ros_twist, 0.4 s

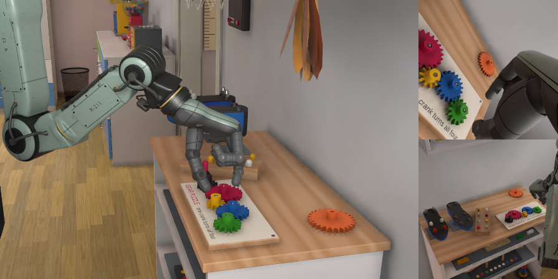R 358 -355 111, -4 -38 -92, 98 -20 4, 26, tips 20 25 149, 20 87 150, 8 53 88, -13 48 79. Base. Camera -154 -1148 508, 50 81 -32, 85 -52 1

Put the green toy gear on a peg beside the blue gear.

twist: {linear: {x: -0.071, y: 0.090, z: 0.092}, angular: {x: 0.00, y: 0.00, z: 0.00}}
gripper: {position: 0.026}
thumb: {thumb_x: 0.000, thumb_y: 0.000, thumb_z: 0.000}
index: {index_x: 0.000, index_y: 0.000, index_z: 0.000}
middle: {middle_x: 0.000, middle_y: 0.000, middle_z: 0.003}
ring: {ring_x: 0.000, ring_y: 0.000, ring_z: 0.000}
cmd_vel: {linear: {x: 0.000, y: 0.000}, angular: {z: 0.000}}
